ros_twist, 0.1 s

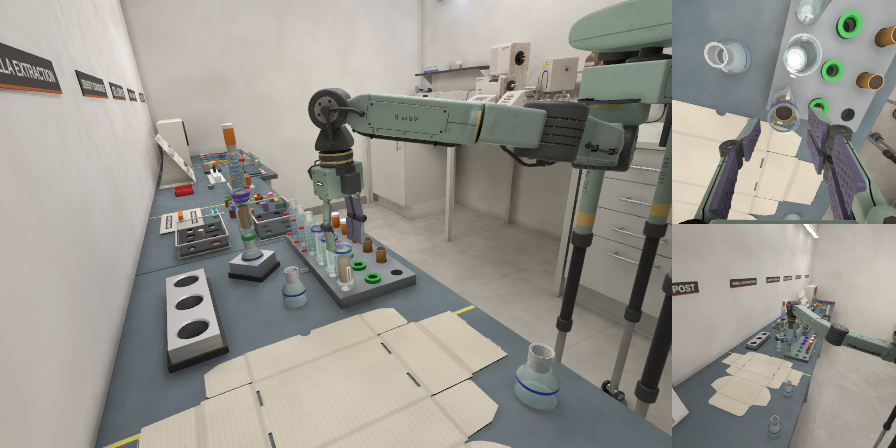R 862 96 926, -1 0 -100, -86 -51 0, 52. Base. Camera 937 729 1200, -9 -93 -36, -99 13 -8

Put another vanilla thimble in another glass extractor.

twist: {linear: {x: -0.008, y: -0.008, z: 0.035}, angular: {x: 0.00, y: 0.00, z: 0.00}}
gripper: {position: 0.052}
cmd_vel: {linear: {x: 0.000, y: 0.000}, angular: {z: 0.00}}
